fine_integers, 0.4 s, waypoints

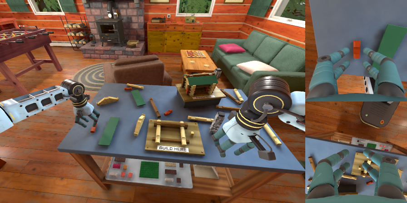R 397 -174 190, 1 -1 -100, -34 94 -1, 32, tips 19 -24 131, 19 24 131, -19 24 131, -19 -24 131. L 472 444 60, 0 0 -100, 31 -95 0, 30, tips 19 23 131, 19 -23 131, -19 -23 131, -19 23 131. Base. Head 13 40. Camera 136 21 572, 74 18 -65, 23 -97 0
39660,-17396,18980,-5415,30877,-119,3155,1858,-2361,13089,1857,2414,13111,-1857,2360,13094,-1857,-2355,13082,47170,44373,5998,30991,4914,-28,3017,1857,2325,13096,1857,-2312,13115,-1857,-2347,13111,-1857,2307,13102,0,0,0,2332,7059

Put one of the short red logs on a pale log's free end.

39654,-17385,18986,-5414,30875,-108,3150,1858,-2391,13081,1857,2397,13104,-1857,2345,13088,-1857,-2449,13073,47302,44161,1686,30992,4914,-28,3029,1857,2331,13092,1857,-2246,13105,-1857,-2358,13107,-1857,2240,13092,0,0,0,2332,7059
